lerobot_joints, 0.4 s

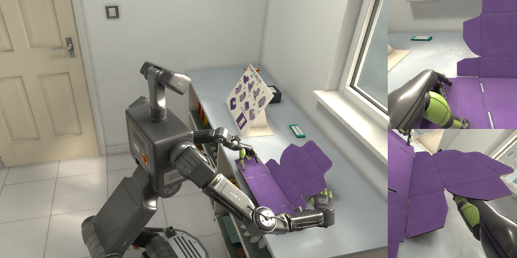R joints 38 51 -35 53 120 -52 -84, 581 -407 752, 33 21 -92, 65 66 38, 28, tips 55 104 74, 26 140 101, 4 153 102, -18 145 97, -40 123 85. L joints 29 15 -46 101 17 -64 67, 502 -36 775, 4 -54 -84, -100 -7 -1, 56, tips 19 1 125, 16 -96 126, 6 -44 72, -10 -40 65, -22 -40 58. Torso joints 353. Base. Camera -444 -1024 1905, 43 70 -56, 86 -52 1
{"right_j1.pos": 38.1, "right_j2.pos": 50.8, "right_j3.pos": -35.4, "right_j4.pos": 52.7, "right_j5.pos": 119.6, "right_j6.pos": -51.5, "right_j7.pos": -84.1, "right_grip.pos": 29, "right_thumb_x.pos": 55.1, "right_thumb_y.pos": 103.8, "right_thumb_z.pos": 74.4, "right_index_x.pos": 26.4, "right_index_y.pos": 140.3, "right_index_z.pos": 101.0, "right_middle_x.pos": 4.2, "right_middle_y.pos": 153.2, "right_middle_z.pos": 102.1, "right_ring_x.pos": -18.0, "right_ring_y.pos": 145.2, "right_ring_z.pos": 97.5, "right_little_x.pos": -39.8, "right_little_y.pos": 123.2, "right_little_z.pos": 84.9, "left_j1.pos": 29.1, "left_j2.pos": 15.2, "left_j3.pos": -46.0, "left_j4.pos": 101.4, "left_j5.pos": 16.6, "left_j6.pos": -64.0, "left_j7.pos": 67.5, "left_grip.pos": 58, "left_thumb_x.pos": 19.2, "left_thumb_y.pos": 1.0, "left_thumb_z.pos": 125.2, "left_index_x.pos": 16.3, "left_index_y.pos": -95.9, "left_index_z.pos": 125.9, "left_middle_x.pos": 6.2, "left_middle_y.pos": -43.7, "left_middle_z.pos": 72.4, "left_ring_x.pos": -9.9, "left_ring_y.pos": -40.2, "left_ring_z.pos": 64.6, "left_little_x.pos": -21.7, "left_little_y.pos": -39.7, "left_little_z.pos": 58.2, "t1.pos": 353.4, "forward.pos": 0.0, "left.pos": 0.0, "turn_left.pos": 0.0}

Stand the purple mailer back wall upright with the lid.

{"right_j1.pos": 46.3, "right_j2.pos": 47.8, "right_j3.pos": -40.4, "right_j4.pos": 53.4, "right_j5.pos": 119.0, "right_j6.pos": -57.4, "right_j7.pos": -81.9, "right_grip.pos": 30, "right_thumb_x.pos": 55.1, "right_thumb_y.pos": 103.7, "right_thumb_z.pos": 74.5, "right_index_x.pos": 26.7, "right_index_y.pos": 142.9, "right_index_z.pos": 97.6, "right_middle_x.pos": 4.8, "right_middle_y.pos": 153.2, "right_middle_z.pos": 101.9, "right_ring_x.pos": -17.9, "right_ring_y.pos": 144.3, "right_ring_z.pos": 97.4, "right_little_x.pos": -40.1, "right_little_y.pos": 122.5, "right_little_z.pos": 85.5, "left_j1.pos": 28.7, "left_j2.pos": 14.9, "left_j3.pos": -46.5, "left_j4.pos": 100.3, "left_j5.pos": 16.5, "left_j6.pos": -63.8, "left_j7.pos": 67.4, "left_grip.pos": 62, "left_thumb_x.pos": 15.3, "left_thumb_y.pos": 4.1, "left_thumb_z.pos": 124.5, "left_index_x.pos": 15.1, "left_index_y.pos": -97.2, "left_index_z.pos": 125.8, "left_middle_x.pos": 6.2, "left_middle_y.pos": -43.8, "left_middle_z.pos": 71.7, "left_ring_x.pos": -10.0, "left_ring_y.pos": -40.0, "left_ring_z.pos": 63.9, "left_little_x.pos": -21.3, "left_little_y.pos": -39.7, "left_little_z.pos": 57.9, "t1.pos": 353.7, "forward.pos": 0.0, "left.pos": 0.0, "turn_left.pos": 0.0}
